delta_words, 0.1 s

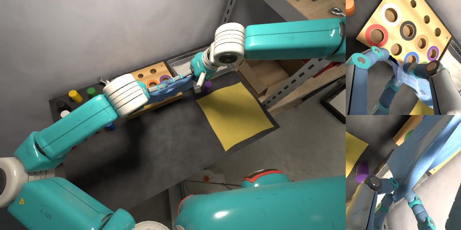R 91 472 366, -23 93 30, -38 -37 85, 1, tips 0 -9 120, 101 0 104, 0 5 119, -28 0 124. L -98 475 281, -6 85 52, -35 -50 79, 0, tips 0 9 121, 34 0 125, 0 -5 119, -97 0 108. Base. Camera 642, 3 91 40, 100 -4 0

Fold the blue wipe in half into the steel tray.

R left 3 away 30 tipaway 2 tipright 1 close 1t500507497i500500500m500491494r500500500 L left 3 up 1 away 31 tipaway 3 tipleft 1 close 1t500493496i497500499m500509495r499500499 B500500500
